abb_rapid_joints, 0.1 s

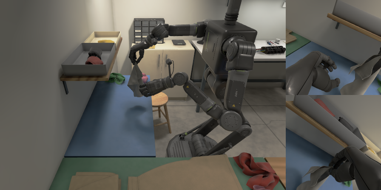R joints 87 8 -77 94 41 -100 82, 516 47 1123, 15 -2 -99, 98 -10 15, 0, tips 16 43 123, 21 56 125, 4 54 124, -13 51 121, -27 53 110. L joints 7 32 -18 130 13 -62 94, 464 153 1020, 47 -69 -54, -82 -57 1, 26, tips 14 -26 125, 21 -67 126, 4 -68 126, -13 -68 122, -28 -69 109. Torso joints 369. Base. Camera 480 1033 1538, -1 -84 -55, -100 1 0
T_ROB_R: MoveAbsJ [87.1,7.8,-77.5,93.8,41.1,-99.7,82.0], vmax, fine, tool0;
T_ROB_R: g_MoveTo 0.0;
T_ROB_R: Set_thumb [15.8,42.7,122.7];
T_ROB_R: Set_index [21.2,56.2,125.2];
T_ROB_R: Set_middle [4.3,54.0,124.2];
T_ROB_R: Set_ring [-12.5,51.0,121.2];
T_ROB_R: Set_little [-27.2,52.8,109.6];
T_ROB_L: MoveAbsJ [7.2,32.5,-17.9,130.4,12.9,-61.5,94.2], vmax, fine, tool0;
T_ROB_L: g_MoveTo 26.3;
T_ROB_L: Set_thumb [14.4,-26.4,124.5];
T_ROB_L: Set_index [21.0,-67.4,125.5];
T_ROB_L: Set_middle [4.0,-67.9,125.7];
T_ROB_L: Set_ring [-12.7,-68.0,121.6];
T_ROB_L: Set_little [-27.9,-69.5,109.4];
Set_torso [369.2];
Set_base [0.0,0.0,0.0];

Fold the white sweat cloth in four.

T_ROB_R: Set_thumb [16.6,51.0,119.5];
T_ROB_R: Set_index [20.6,48.7,122.3];
T_ROB_R: Set_middle [4.4,52.8,124.0];
T_ROB_R: Set_ring [-12.5,50.9,121.2];
T_ROB_R: Set_little [-27.2,52.7,109.6];
T_ROB_L: MoveAbsJ [7.2,32.5,-17.9,130.4,13.0,-61.4,94.1], vmax, fine, tool0;
T_ROB_L: Set_thumb [14.6,-26.2,124.5];
T_ROB_L: Set_index [21.0,-67.5,125.5];
T_ROB_L: Set_ring [-12.6,-68.0,121.6];
T_ROB_L: Set_little [-27.9,-69.7,109.4];
